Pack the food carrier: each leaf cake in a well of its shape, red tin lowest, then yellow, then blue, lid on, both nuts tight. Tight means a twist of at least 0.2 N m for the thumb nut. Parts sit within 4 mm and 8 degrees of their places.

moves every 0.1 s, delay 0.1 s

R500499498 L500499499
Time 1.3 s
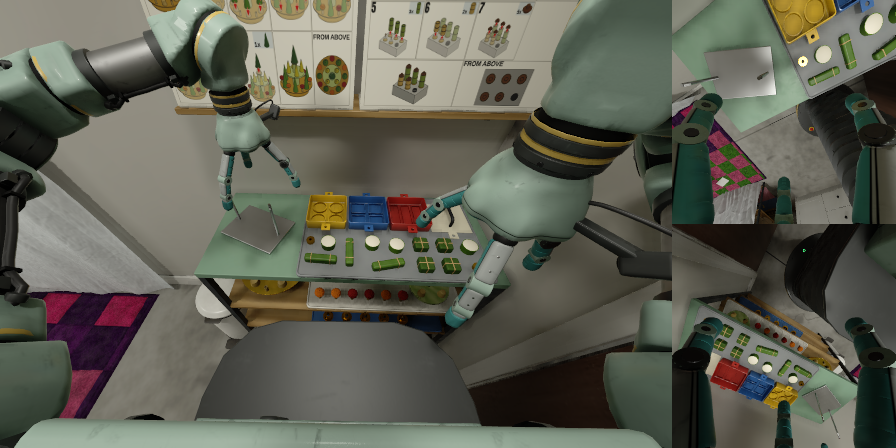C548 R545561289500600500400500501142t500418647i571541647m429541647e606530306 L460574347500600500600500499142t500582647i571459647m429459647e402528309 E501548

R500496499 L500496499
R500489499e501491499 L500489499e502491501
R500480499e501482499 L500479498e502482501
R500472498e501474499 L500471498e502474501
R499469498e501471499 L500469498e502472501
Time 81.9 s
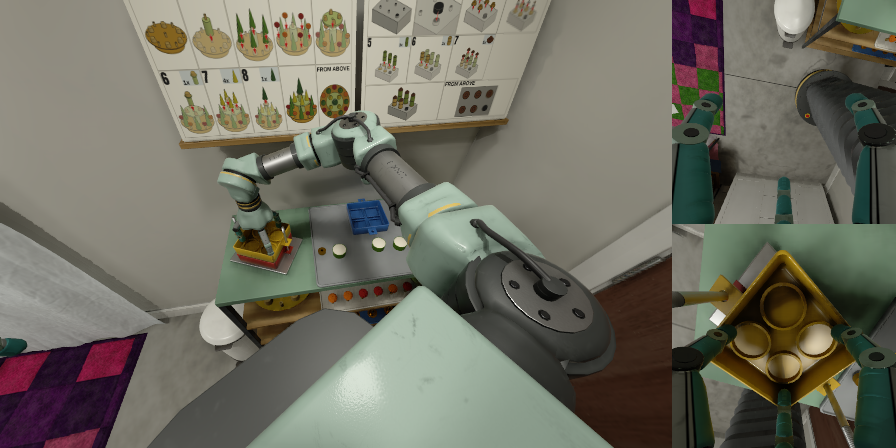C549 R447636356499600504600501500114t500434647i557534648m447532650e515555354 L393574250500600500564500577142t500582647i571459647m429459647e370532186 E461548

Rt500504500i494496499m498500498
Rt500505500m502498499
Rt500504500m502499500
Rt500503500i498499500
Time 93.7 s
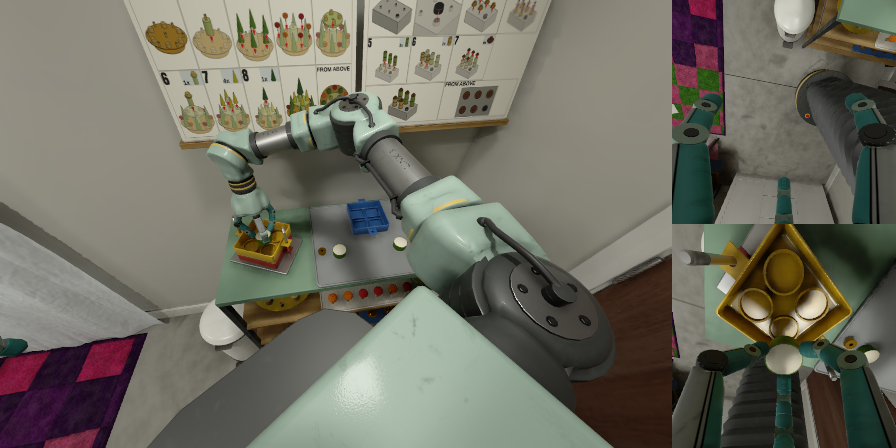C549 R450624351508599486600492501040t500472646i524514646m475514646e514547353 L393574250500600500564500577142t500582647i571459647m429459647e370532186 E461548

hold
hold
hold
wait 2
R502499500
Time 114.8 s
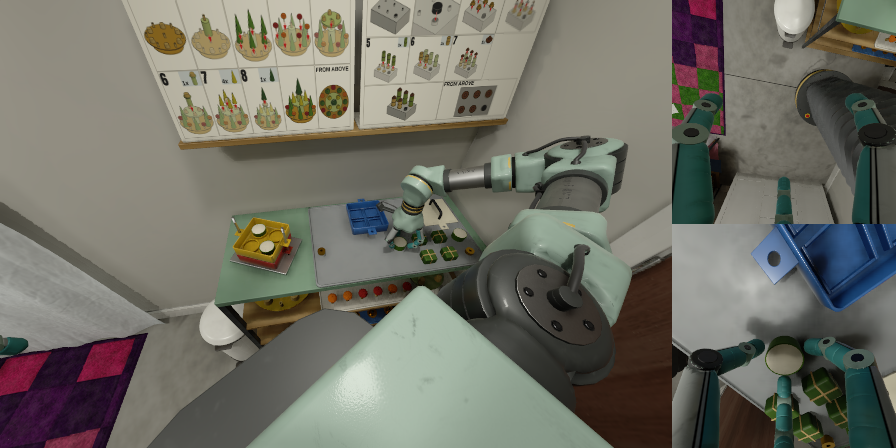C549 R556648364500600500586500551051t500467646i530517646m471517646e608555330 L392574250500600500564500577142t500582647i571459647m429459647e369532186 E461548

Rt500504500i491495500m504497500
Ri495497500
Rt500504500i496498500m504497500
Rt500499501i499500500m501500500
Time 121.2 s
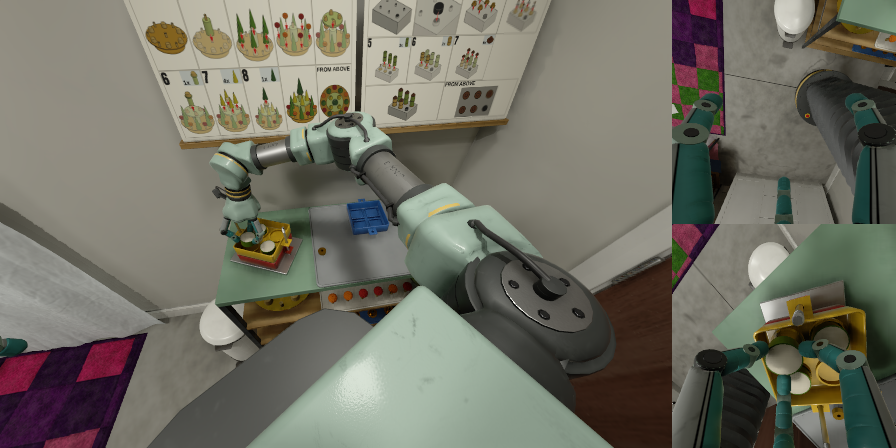C549 R436631355487599490585516550040t500472646i524514646m475514646e512555353 L393574250500600500564500577142t500582647i571459647m429459647e370532186 E461548

R503506500
R503502501501500499500
R501501500503500496500
R499502498505500493500t500506498i492496497m507495497
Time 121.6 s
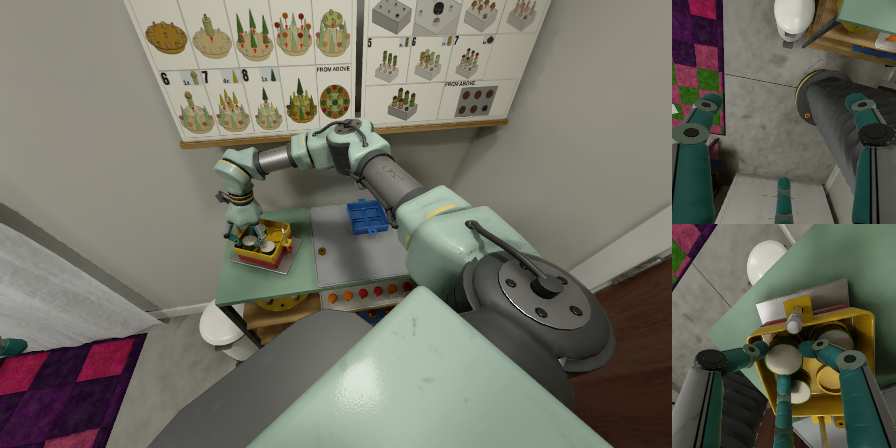C549 R437635355487599490585516550040t500472646i524514646m475514646e512557353 L393574250500600500564500577142t500582647i571459647m429459647e370532186 E461548

R498501498504500493500t500502499i497499499m502498499
Rt500499500i501500500m499500500
Rt500498500i502501500m499501500
Rt500497500i503501500m498502500
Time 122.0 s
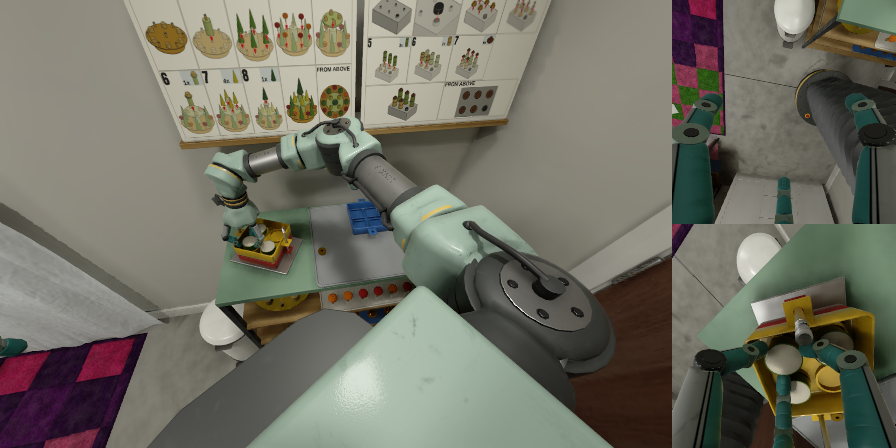C549 R436636355495600494586507551042t500471646i524514647m474515646e507556351 L393574250500600500564500577142t500582647i571459647m429459647e370532186 E461548

Ri502501500
Rt500499500i503502500
hold
Rt500497500i505503500m496502500
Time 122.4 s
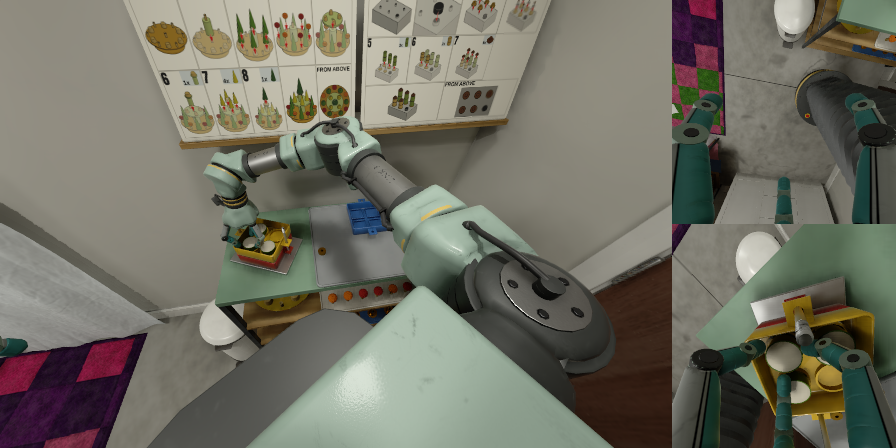C549 R436635355495600494586507551047t500468646i527515647m472516646e507556351 L393574250500600500564500577142t500582647i571459647m429459647e370532186 E461548

Rt500496500i505503500
R502496499i505504500m496502500
R502490500t500497500i505504500
R502483500t500497501
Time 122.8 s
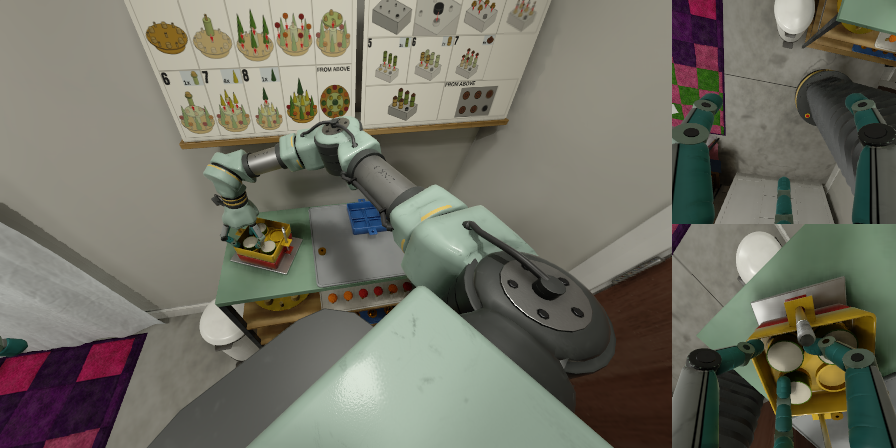C549 R436635354495600494586507551053t500465646i530517646m469517646e507556351 L393574250500600500564500577142t500582647i571459647m429459647e370532186 E461548

R502477500
R502475500i501501501
R502481499i499499500
Ri498499500
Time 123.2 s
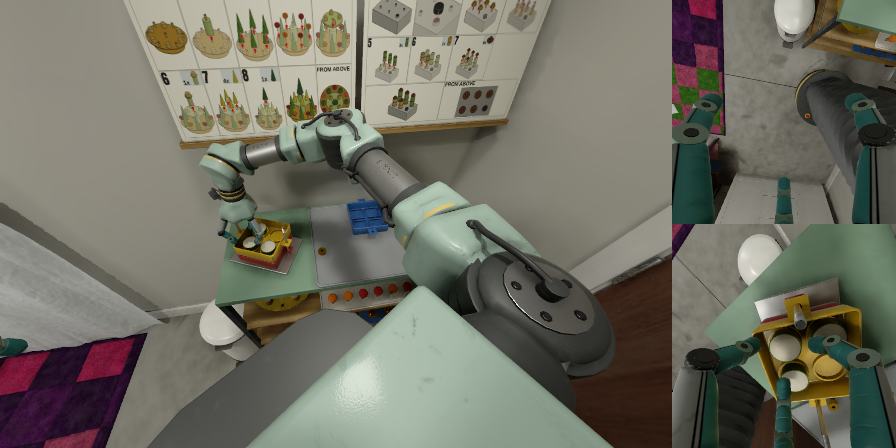C549 R436629355495600495586507551060t500462647i534520646m468518646e508552351 L393574250500600500564500577142t500582647i571459647m429459647e370532186 E461548

hold
hold
hold
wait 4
R509492500500501500500t500504500i497498500m502499500
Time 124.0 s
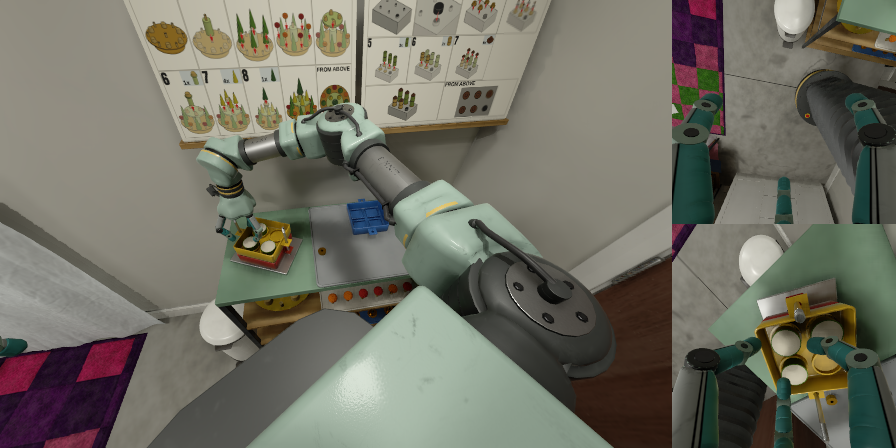C549 R436627355495600494586507551058t500462647i532519646m468518646e508550351 L393574250500600500564500577142t500582647i571459647m429459647e370532186 E461548

R518484501500502500500t500503499m503499499
R533472504501503500500t500507498i492495498m508496498
R546464505500504500500t500501500i499499500m501500500
R557467506500506499500t500504500i496498499m504498500
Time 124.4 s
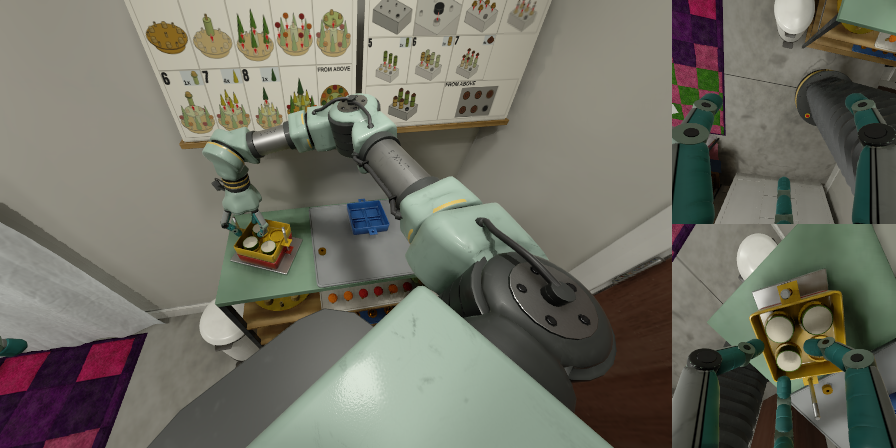C549 R443621355495600495587507549048t500467645i528516646m472516645e514547353 L393574250500600500564500577142t500582647i571459647m429459647e370532186 E461548

R563476506500507499500t500498501i502501501m498501501
R567489506500507498500i502501501m498501501
R569498507500507499500
R569505507500507499500
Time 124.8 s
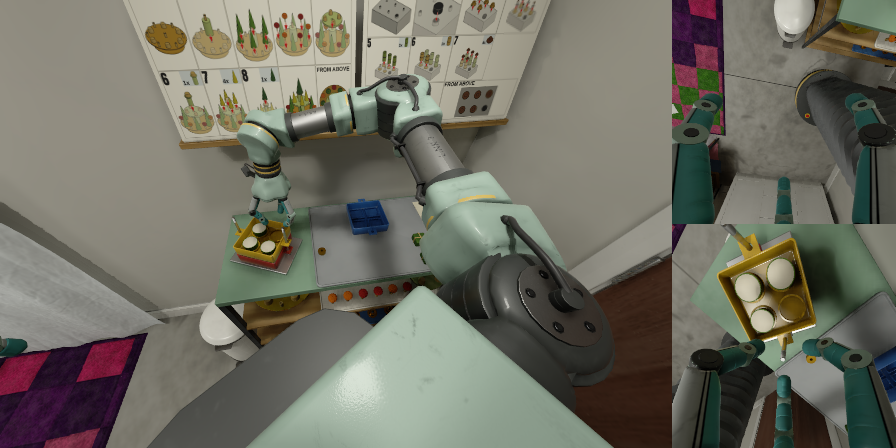C549 R464614358495600496591506542050t500467646i529516646m472517646e534540357 L393574250500600500564500577142t500582647i571459647m429459647e370532186 E461548

R570509506500507499500
R569510506500508498500
R569510506500508498500
R569511506500507499500
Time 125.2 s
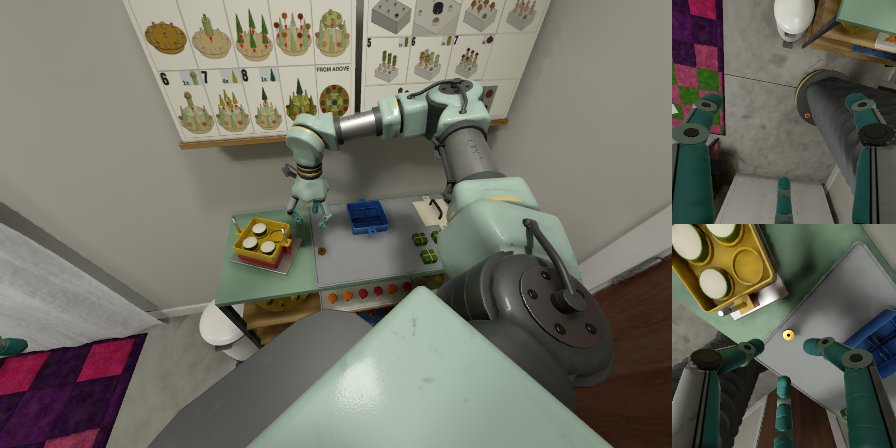C549 R488617360496600497594505533051t500466646i529517647m471517646e557542356 L393574250500600500564500577142t500582647i571459647m429459647e370532186 E461548

R569511506500507499500
R569511506500507499500
R568510506501508499500
R568511506501507499500
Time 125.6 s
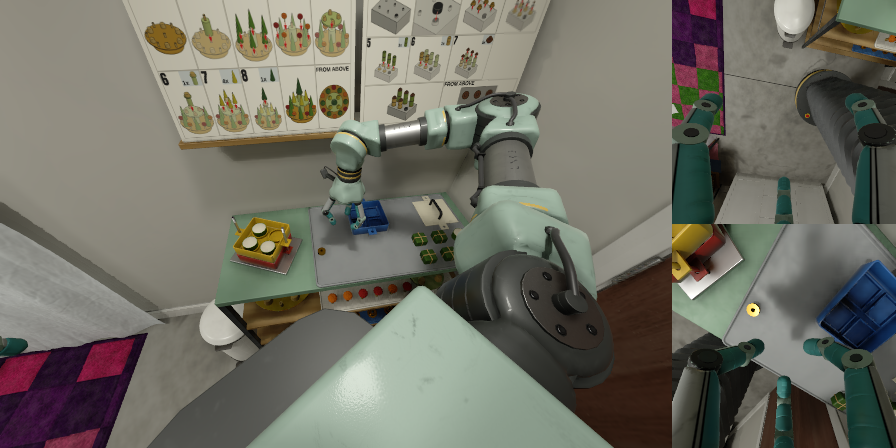C549 R512621363496600497597504525052t500466646i529517647m471517646e579545350 L393574250500600500564500577142t500582647i571459647m429459647e370532186 E461548

R568511506501507498500
R568511506500507498500
R568510506500507499500
R569511506500508499500
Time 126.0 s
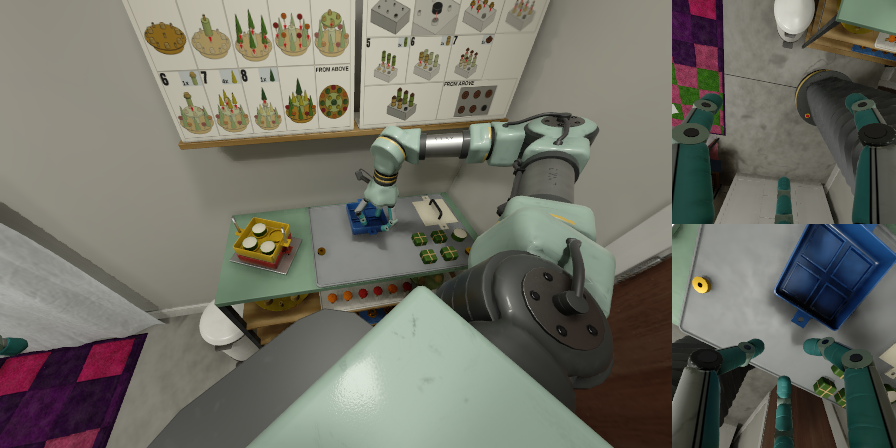C549 R533625365497600498598503517052t500466646i529517647m471517646e598550339 L393574250500600500564500577142t500582647i571459647m429459647e369532186 E461548

R569511506501508499500
R568511506501507499500
R568510507501507499500e527513465
R568510507501507499500e524513467
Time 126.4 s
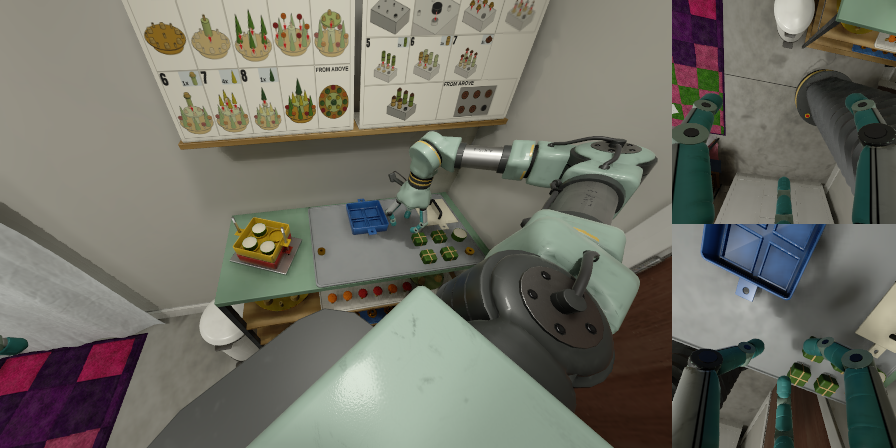C549 R560629368498600499600502507052t500466646i529517647m471517646e612554326 L392574250500600500564500577142t500582647i571459647m429459647e369532186 E461548

R568510506501507499500e520512470
R568511505501507499500e517507473
R568510506501507498500e513507477
R565510506501507498500
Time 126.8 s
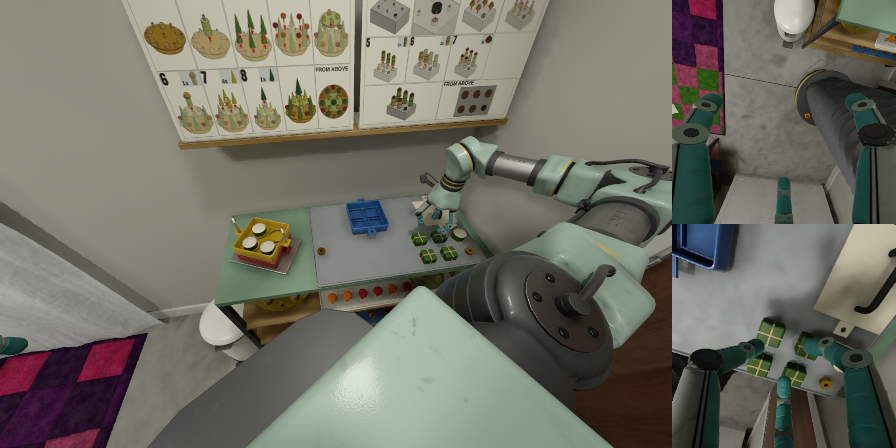C549 R583634371498600500600501499052t500466646i529517647m471517646e620558314 L392573250500600500564500577142t500582647i571459647m429459647e369532186 E461548

R561509505501507499500
R552508504500506499500
R543506503500505499500
R530503502501503499500
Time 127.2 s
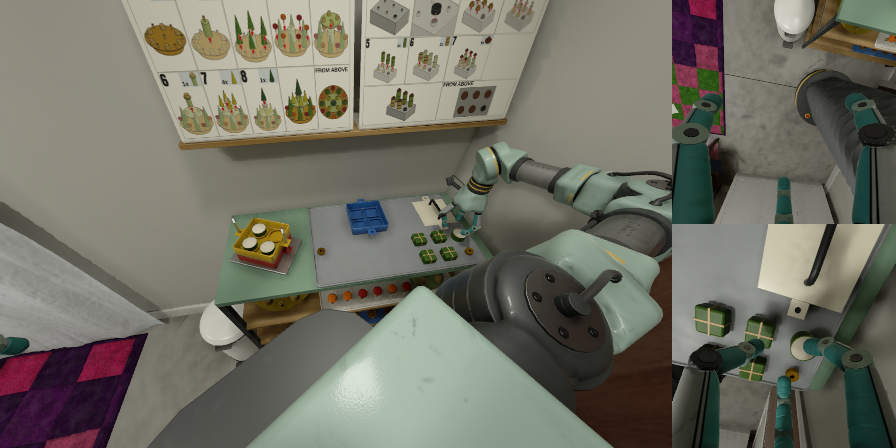C549 R604638373499600500600500491052t500466646i529517647m471517646e623560308 L392574251500600500564500577142t500582647i571459647m429459647e369532186 E461548

R520501501501502499500
R510500500
hold
hold
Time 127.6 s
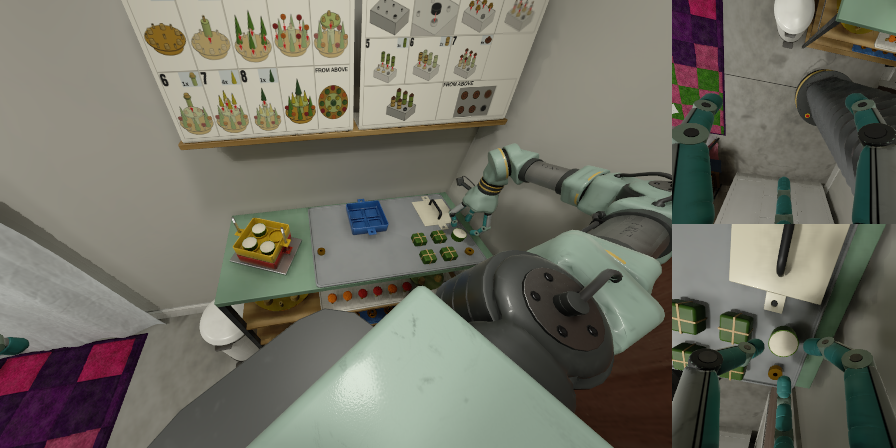C549 R611639374500600500599500488052t500466646i529517647m471517646e623560307 L392574250500600500564500577142t500582647i571459647m429459647e369532186 E461548

hold
hold
hold
R499498498
R498498498
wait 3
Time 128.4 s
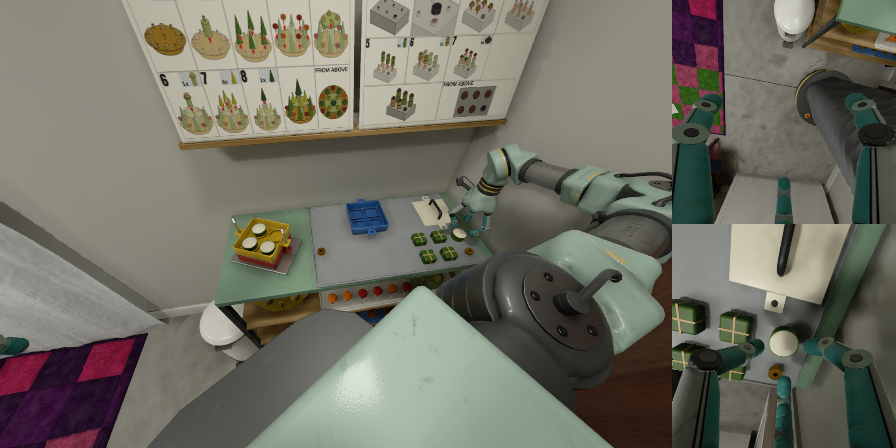C549 R610639374500600500599500488052t500466646i529517647m471517646e623560307 L392574250500600500564500577142t500582647i571459647m429459647e369532186 E461548

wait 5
R500510498e498507503
R500522498500500501500
R500527499
R500522499
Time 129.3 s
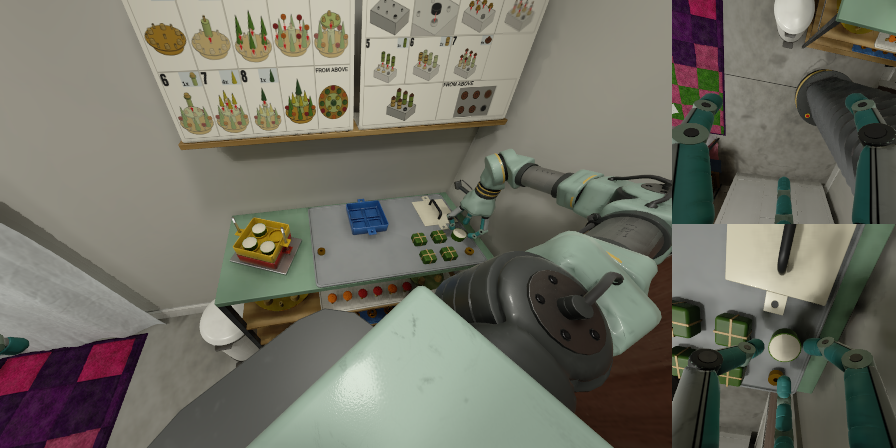C549 R610644374500600500599500488052t500466646i529517647m471517646e623561308 L392574251500600500564500577142t500582647i571459647m429459647e369532186 E461548

R500512499
hold
hold
Rt500504500i496498500m503498500
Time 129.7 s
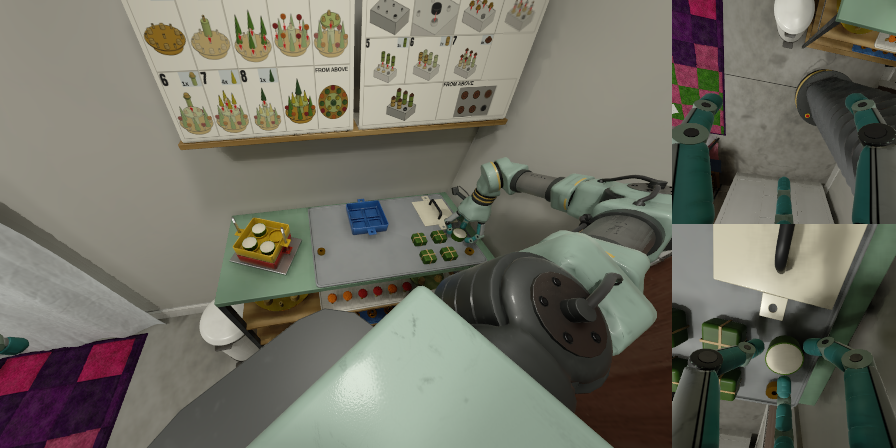C549 R610648374500600500599500488052t500466646i529517647m471517646e622562309 L392574250500600500564500577142t500582647i571459647m429459647e369532186 E461548

R500499498m504498500
Rt500504500i495498500m504498500
Rt500504500i495497500m504498500
R500498499t500504500i499500500m504497500
Rt500501500i499499500m501499500
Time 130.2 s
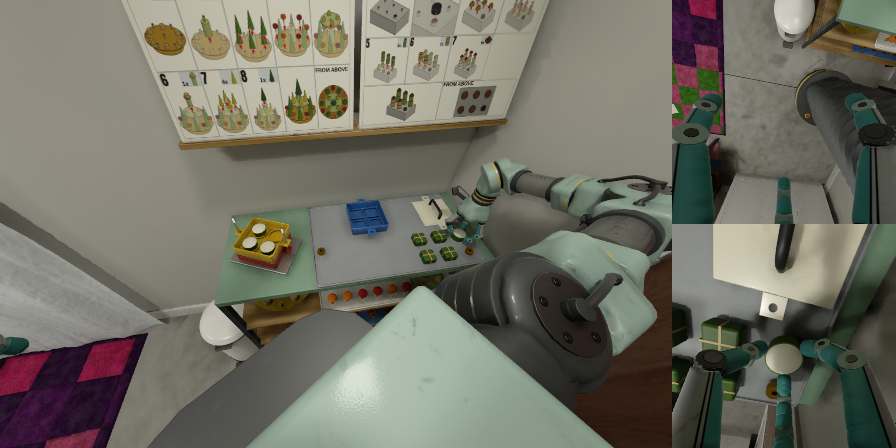C549 R610648374500600500599501488043t500471647i525515647m474515647e622562309 L392574250500600500564500577142t500582647i571459647m429459647e369532186 E461548

Rt500503499i494497498m505497498
Rt500506497i489494495m509495496
Rt500509497i487493495m512493495
Rm511494496
Ri489494496
hold
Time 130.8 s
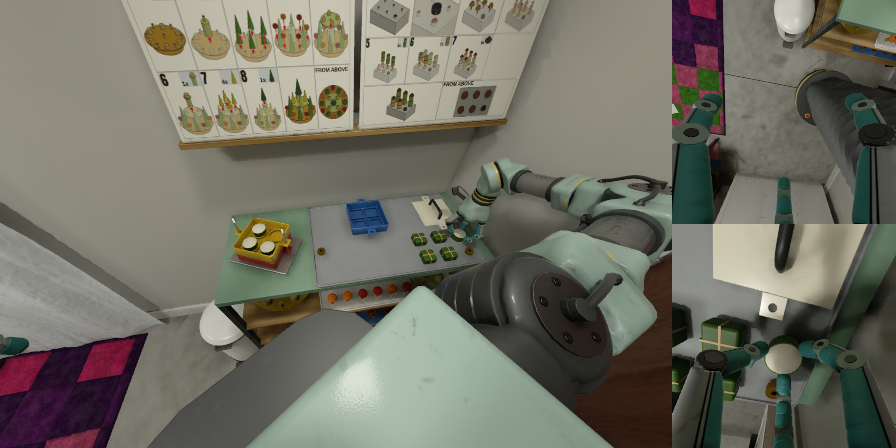C549 R610648374500600500599501488040t500472646i524514646m475514646e622562309 L392574250500600500564500577142t500582647i571459647m429459647e369532186 E461548

hold
R500489499
R497480499500501500500
R485470498
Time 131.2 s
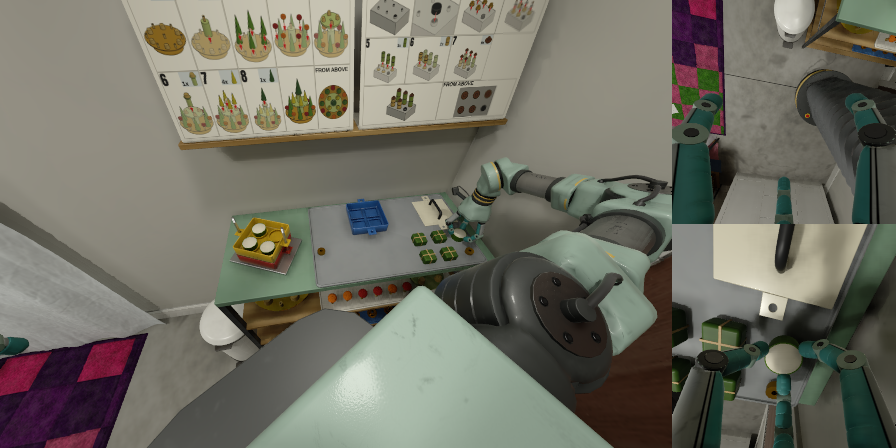C549 R610648374500600500599500488040t500472646i524514646m475514646e622562309 L392574250500600500564500577142t500582647i571459647m429459647e369532186 E461548

R469466496500503499500
R452470495500503499500e498495505
R441477495501504498500e494497512
R435484496501505499500e490497519
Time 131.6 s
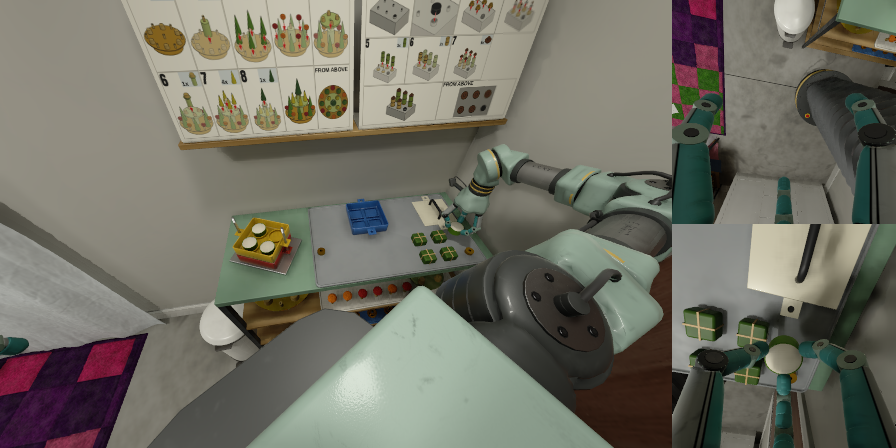C549 R602638373500600500599500486040t500472646i524514646m475514646e623560309 L392574250500600500564500577142t500582647i571459647m429459647e369532186 E461548

R434487496501505499500e486495525
R434488495501505499500
R434487494501505499500
R434487494501505499500
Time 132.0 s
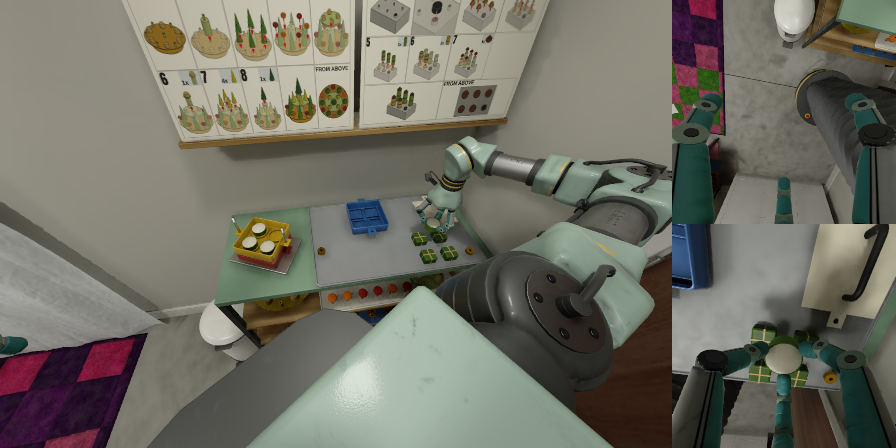C549 R579633372502600502598498480040t500472646i524514646m475514646e619558316 L392573251500600500564500577142t500582647i571459647m429459647e369532186 E461548

R434487494501505499500
R434487495501505499500
R433487495501505499500
R434487494501505499500e455483541
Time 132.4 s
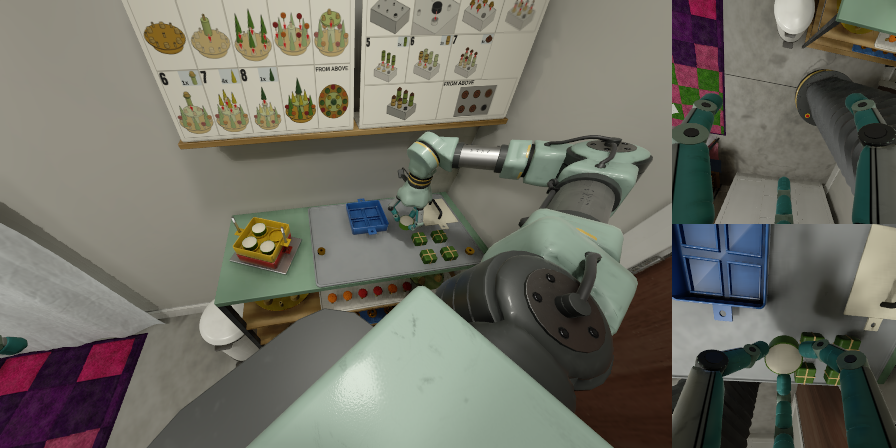C549 R559629371504600503597497475040t500472646i524514646m475514646e609554328 L392573250500600500564500577142t500582647i571459647m429459647e369532186 E461548

R434487494501505499500e450480540
R434487494501504499500
R434487495501504499500
R434487495501505499500
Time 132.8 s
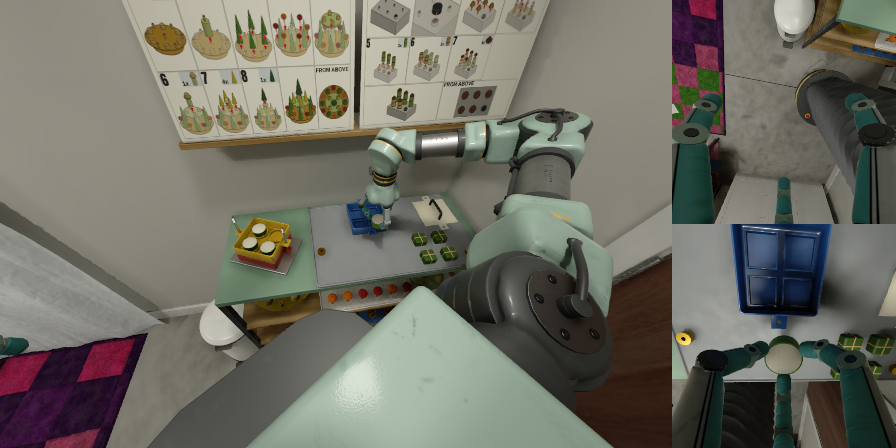C549 R533625369506600504595496469040t500472646i524514646m475514646e593548342 L392574250500600500564500577142t500582647i571459647m429459647e369532186 E461548

R434487495501505499500
R434488494501505499500
R434488495502505499500
R434487495502505500500
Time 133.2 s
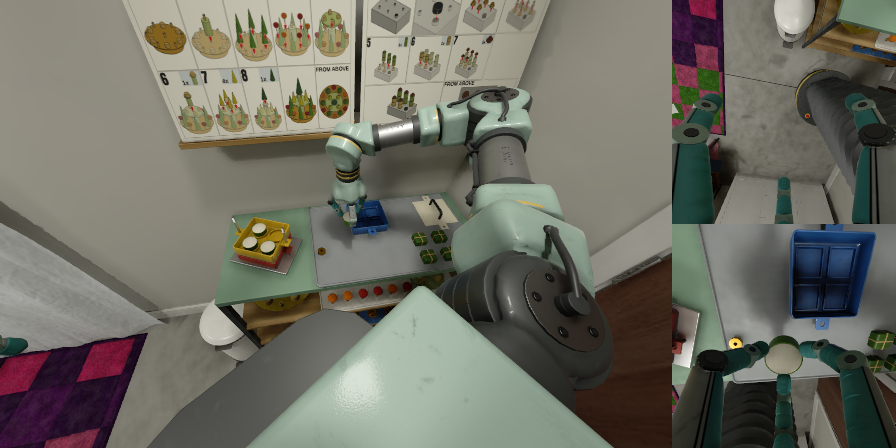C549 R510621368508600504593494463040t500472646i524514646m475514646e572543352 L393574250500600500564500577142t500582647i571459647m429459647e370532186 E461548

R434487495502505500500
R434487495501504499500t500508497i490493496m511495496
R434487494501504499500
R435488495501505499500
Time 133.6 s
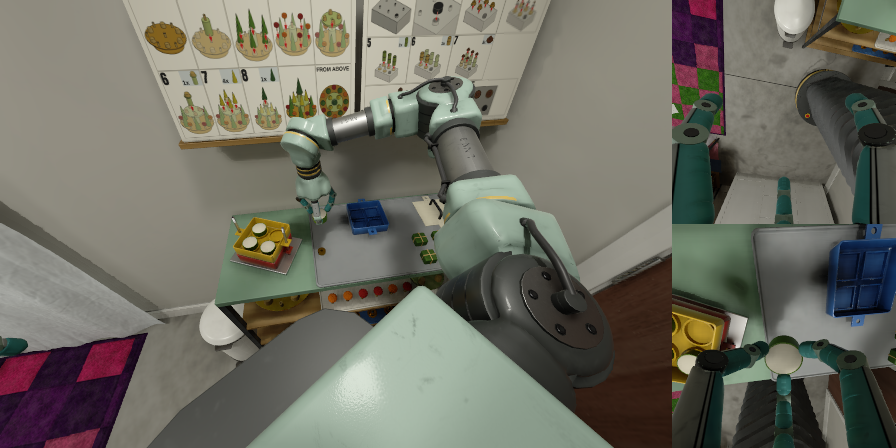C549 R487617366509599506590494458040t500472646i524514646m475514646e550541357 L393574250500600500564500577142t500582647i571459647m429459647e370532186 E461548

R436490495502505500500
R440498495502505500500
R447509495502504500500
R462520497
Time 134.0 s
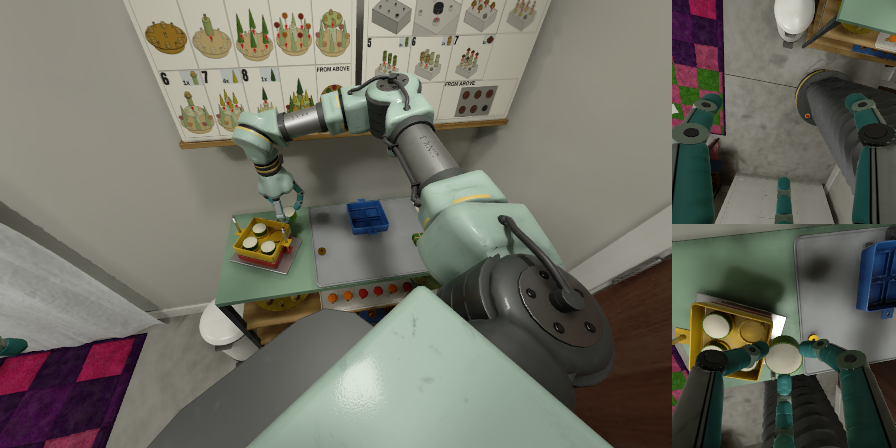C549 R465614365511599507588493452040t500472646i524514646m475515646e527540356 L393574250500600500564500577142t500582647i571459647m429459647e370532186 E461548

R477526498501501500500
R490523499
R496516499
R500508500
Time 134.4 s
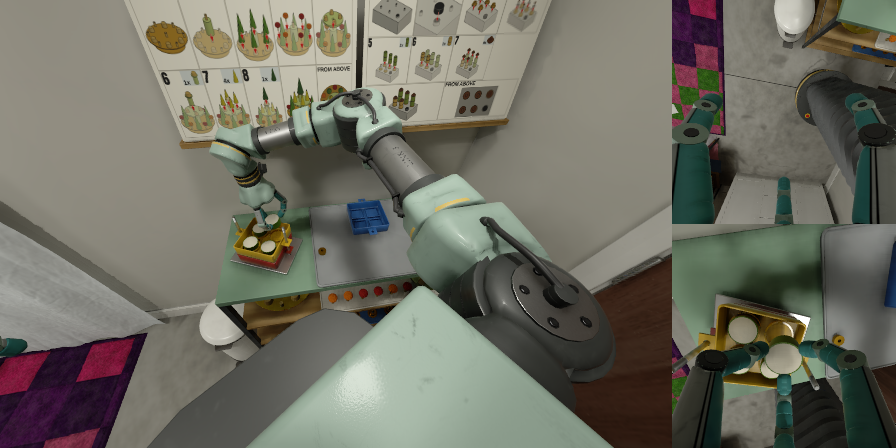C549 R454622364512599507586493450040t500472646i524513646m475515646e515546354 L393574250500600500564500577142t500582647i571459647m429459647e370532186 E461548

hold
hold
Ri489495496
hold
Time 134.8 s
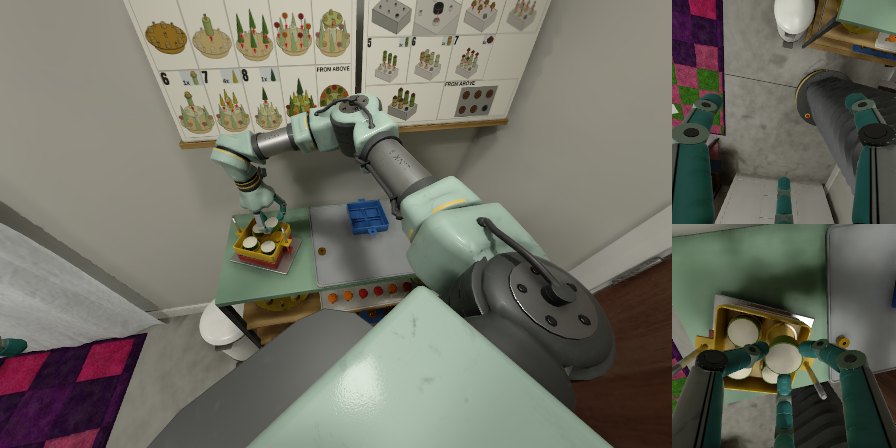C549 R453625364512599508587493450040t500472646i524513646m475515646e514547353 L393574250500600500564500577142t500582647i571459647m429459647e370532186 E461548

hold
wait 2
R503499500
hold
hold
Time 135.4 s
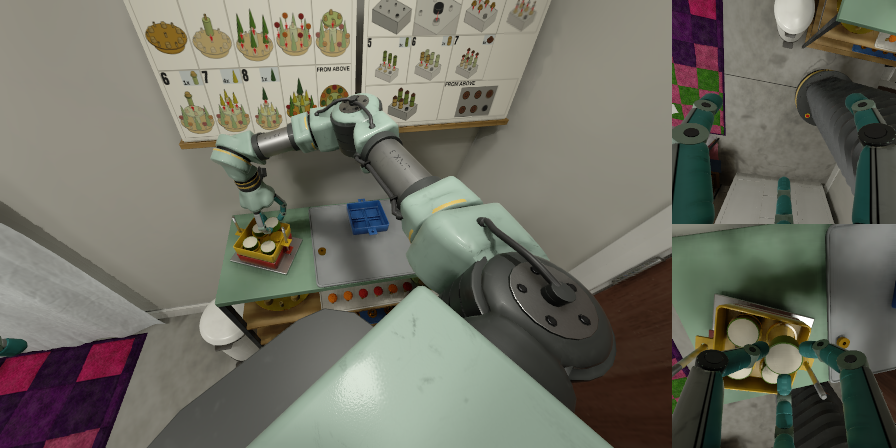C549 R453625364512599508587493450040t500472646i524514646m475515646e515547353 L393574250500600500564500577142t500582647i571459647m429459647e370532186 E461548

hold
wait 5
R502506500
R502514500499501501500
R502520500
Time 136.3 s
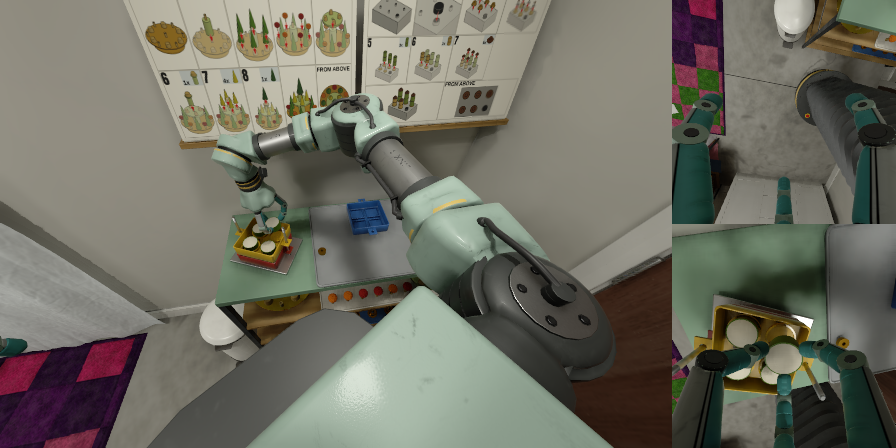C549 R454625364512599508587494450040t500472646i524514646m475515646e515548354 L393574250500600500564500577142t500582647i571459647m429459647e370532186 E461548

R501521500
R501517500500500501500
R501513499
R500506499
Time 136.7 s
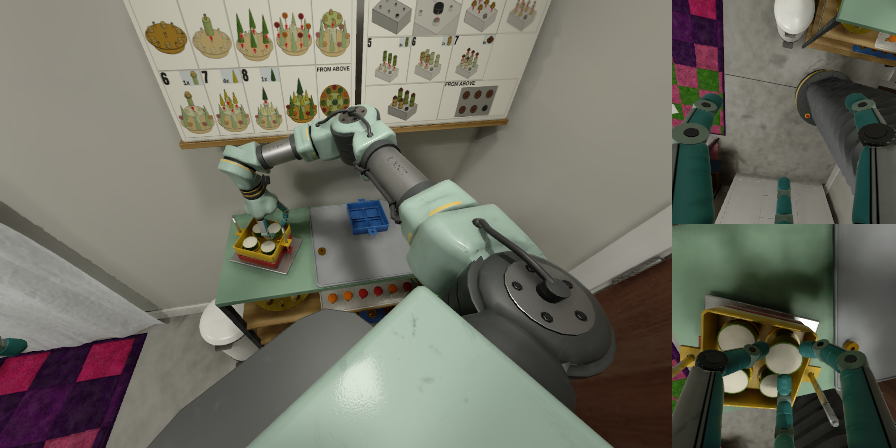C549 R454633365511599506586494450040t500472646i524514646m475515646e514553353 L393574250500600500564500577142t500582647i571459647m429459647e370532186 E461548

R500503498500500501500i490494497m510493496
R501502499498500504500
R504502500496500508500t500506498i492496497m508495497
R505502501496500507500t500502499i497498499m503499499
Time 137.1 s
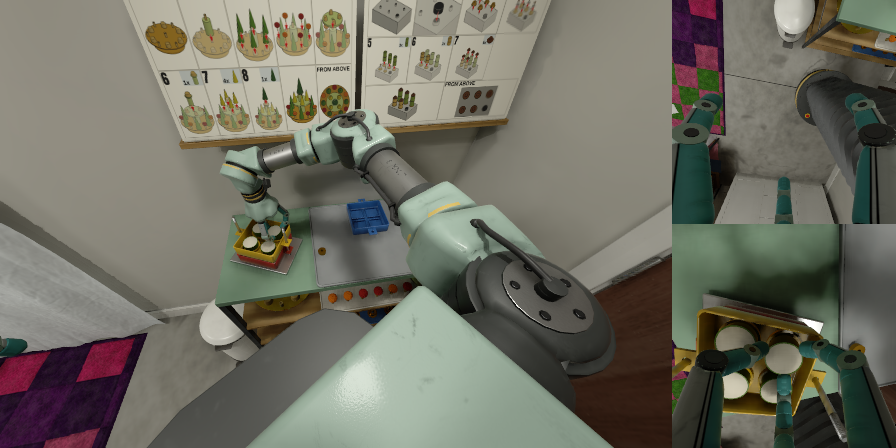C549 R453635364509599506586495450040t500472646i524514647m475514646e515554354 L393574250500600500564500577142t500582647i571459647m429459647e370532186 E461548

R503500501t500499500i501500500m499501500
Rt500498500i502501500m498501500
Rt500497500i503502500m497502500
hold
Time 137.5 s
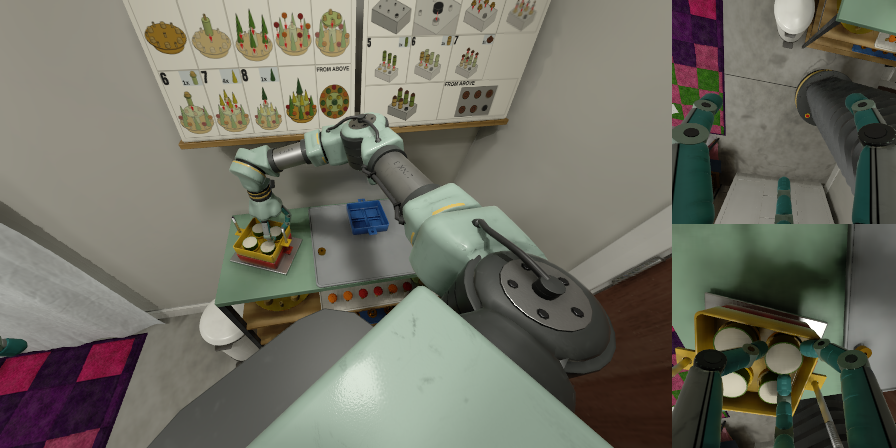C549 R454636365503600502586498450044t500470646i526515647m474515646e519556355 L393574250500600500564500577142t500582647i571459647m429459647e370532186 E461548

hold
hold
Rt500496500i503502500m496502500
R502498499t500495500i504502499m495503500
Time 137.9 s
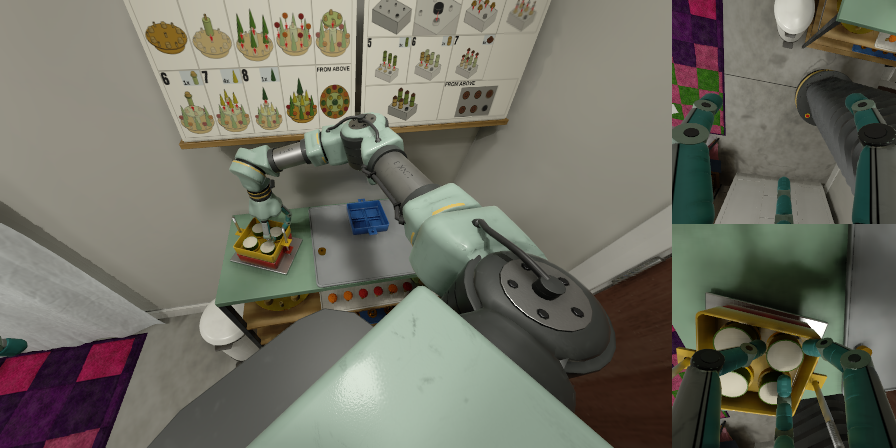C549 R454635365503600503586498450048t500469646i528516647m472516646e519556355 L393574250500600500564500577142t500582647i571459647m429459647e370532186 E461548

R501496499t500494501i504502500m494503501
R501490499t500494501i504502500m494503501
R501483499m494503501
R501477499m494502500
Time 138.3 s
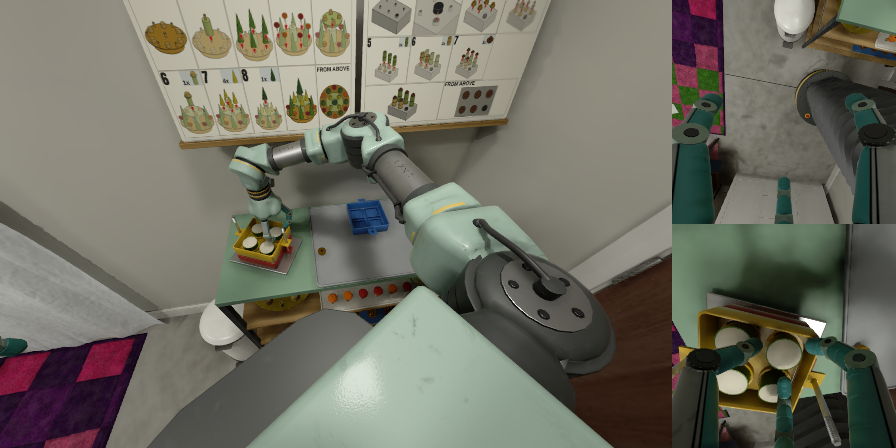C549 R454634365503600503587498450057t500463647i531518646m469519646e519555355 L393574250500600500564500577142t500582647i571459647m429459647e370532186 E461548

R501475499t500501500m498501500
R502482499i500499500m501499500
R502490499m503499500
hold
